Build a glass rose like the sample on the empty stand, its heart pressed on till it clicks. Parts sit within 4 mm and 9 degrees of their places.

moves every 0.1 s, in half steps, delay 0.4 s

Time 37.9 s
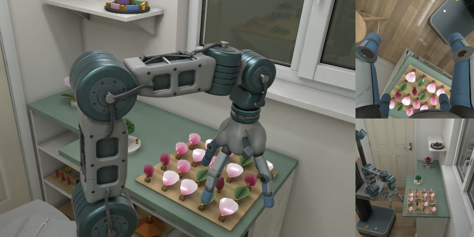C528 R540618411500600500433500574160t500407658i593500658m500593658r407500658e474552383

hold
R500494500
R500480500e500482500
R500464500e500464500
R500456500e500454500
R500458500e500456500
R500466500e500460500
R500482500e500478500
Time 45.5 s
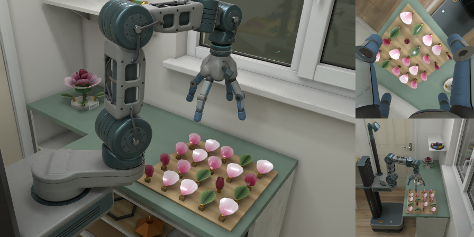C528 R535609487500600501421500561149t500416658i584500658m500584658r416500658e476541444

R566588561509544499500t500513500i488500500m500488500r512500500
R567590563509544496500t500512500i488500500m500488500r512500500
R565588564508544494500t500512500i488500500m500488500r512500500
R565588564508544494500t500512500i488500500m500488500r512500500
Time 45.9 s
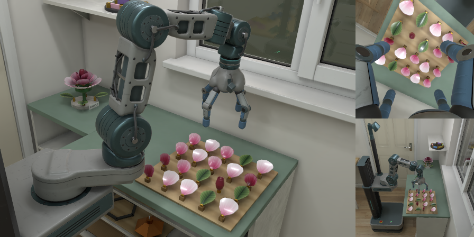C528 R543621495500600504434497575127t500428657i574500658m500574658r426500658e484542451

R565590564507540495500t500512500i488500500m500488500r512500500
R562590559507532495500t500512500i488500500m500488500r512500500
R551584547504522495500t500512500i488500500m500488500r512500500
R536574533504514495500t500510500i488500500m500488500r512500500
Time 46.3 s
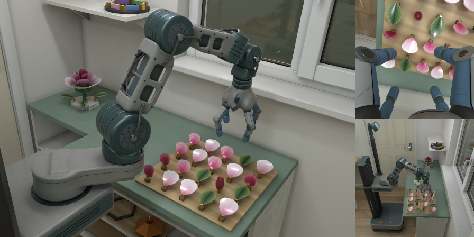C528 R559642510503600509466493594093t500446657i558500658m500558658r442500658e501552466

R518556519t500505500i489500500m500489500r511500500
R509536509t500503500i494500500m500494500r506500500
R504516502t500502499i497500499m500497499r503500499
R500504500t500507498i492500497m500492497r508500497
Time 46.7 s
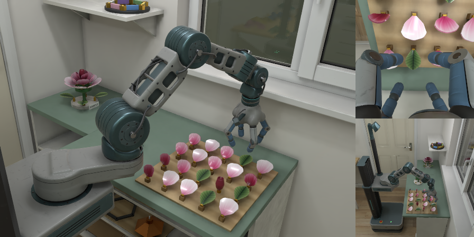C528 R570660520507599510483491598064t500461657i544500658m500544658r456500658e512564477

Rt500501500i499500500m500499500r501500500
Rt500498501
Rt500497501
hold
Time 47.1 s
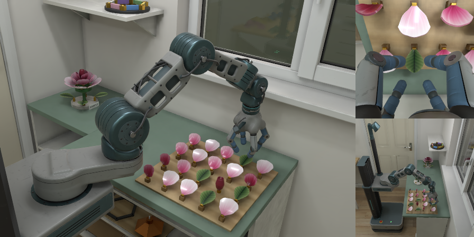C528 R571665521508599511483491598052t500465657i536500657m500536657r464500657e514566478

R500502500
R501510502
R503520500
R504536502
R505548504
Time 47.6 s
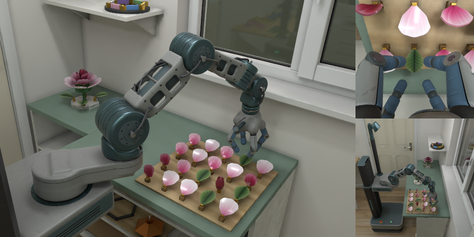C528 R571665521508599511483491598054t500464657i536500657m500536657r464500657e514566478

R505546507
R503536505
R501522502
R500512500
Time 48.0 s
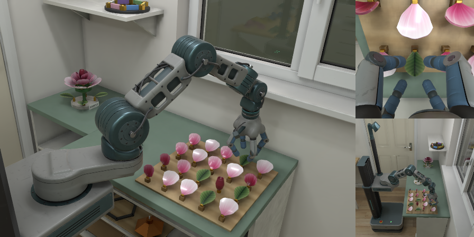C528 R572672521508599511483491598054t500464657i536500657m500536657r464500657e516570480

hold
hold
Rt500505500i495500500m500495500r505500500
hold
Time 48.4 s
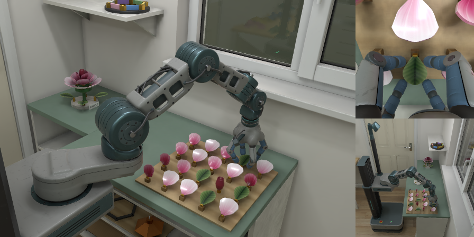C528 R573678522508599511483491598054t500464657i536500657m500536657r464500657e518573481

Ri495500500m500495500r505500500
Rt500499500i500500499m500495500r505500500
Rt500501499i498500499m500498499r502500499
Rt500505499i493500498m500494498r506500498
Rt500508498i488500497m500491497r509500497
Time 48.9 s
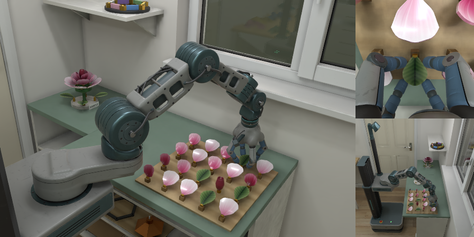C528 R573678522508599511483491598047t500467658i534500658m500533658r468500658e518573481

Rm500491497r509500497
hold
R500498500503500498500
R499494498508500497500
R499492498509500496500
R499490498
R500484500
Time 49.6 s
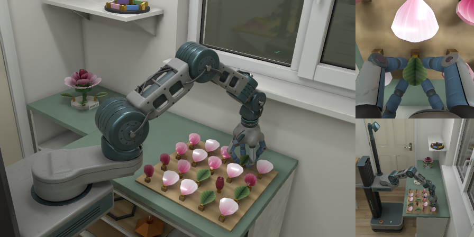C528 R573678522508599511483490598045t500468657i533500658m500532657r469500657e518573481

R498478501
R500480500
R500486500
R500492500
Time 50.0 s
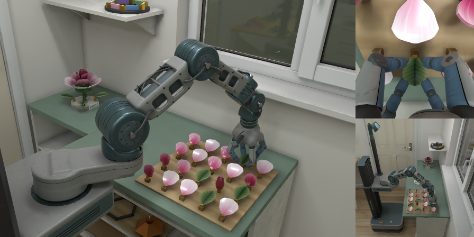C528 R572676522511598516483486598045t500468657i533500658m500531657r469500657e517570479

hold
hold
hold
R500490500
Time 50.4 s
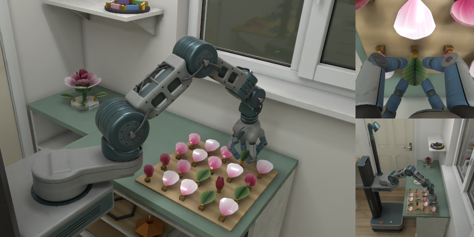C528 R572673522510598516483486598045t500468657i533500658m500532657r469500657e516568478

R500476500
R497452500
R488436501500498500500
R467430506500492500500
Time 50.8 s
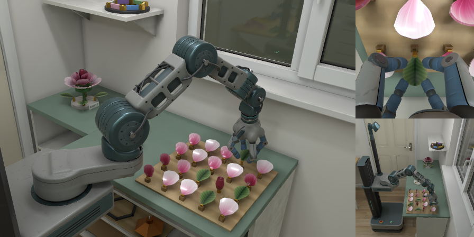C528 R572672522510598516483486598045t500468657i533500658m500532657r469500657e515568478

R444438511500486500500
R414454517500478500500
R390470522500470500500
R379476523498462501500
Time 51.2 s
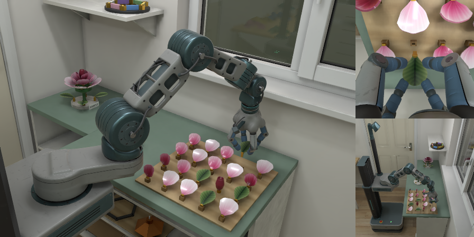C528 R569660522510598516481486597045t500468657i533500658m500531657r469500657e510561476

R374478524498454501500
R374480524498446501500
R373480525498440501500
R373480525500436503500
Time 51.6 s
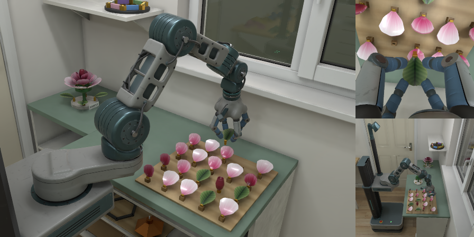C528 R548652527508598518461486591045t500468657i533500658m500531657r469500657e497551473

R374480524500434503500e461486486
R374482524498434501500e463490490
R374482524498434501500
R371486523498434501500
